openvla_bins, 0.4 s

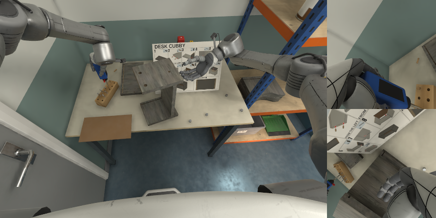R 99 -191 714, -94 23 -26, -9 56 82, 44, tips 14 20 134, 25 80 135, 6 81 135, -11 81 131. L -346 -204 817, -35 53 77, 46 81 -35, 28, tips 15 -29 133, 28 -79 136, 5 -69 135, -11 -64 130. Base. Head -5 56. Camera 1570, 0 -56 -83

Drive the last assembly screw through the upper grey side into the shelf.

128 128 128 128 128 128 108 128 128 128 128 128 128 128 128 128 128 128 128 128 131 134 128 128 128 32 128 128 128 128 128 128 128 128 128 128 125 129 128 128 128 128 128
